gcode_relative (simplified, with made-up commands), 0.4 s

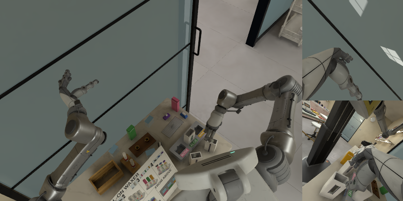R 441 -294 164, -14 27 -95, -48 82 30, 53, tips 13 16 134, 26 85 135, 7 86 135, -11 43 71. L 663 223 729, 71 -70 -9, -70 -71 -1, 104, tips 9 10 133, 25 -112 135, 7 -113 135, -11 -113 131. Base. Camera -34 181 1438, 55 -18 -82, -41 -91 -8

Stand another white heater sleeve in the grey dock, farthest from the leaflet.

T1 G91 G1 X-4.0 Y-4.7 Z-2.0 A-0.2 B0.1 C4.8 S53.4
